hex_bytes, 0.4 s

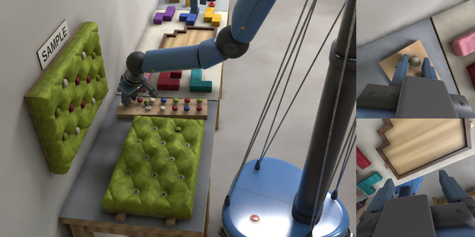R 67 668 1594, 0 100 0, 40 0 92, 94. L -211 842 1167, -26 90 35, 68 -9 73, 30. Base. Camera 886, -2 63 78, 100 3 0

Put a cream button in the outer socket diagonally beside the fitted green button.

8008008008008008000008018087FA7EF7EC7F6FFF800800800
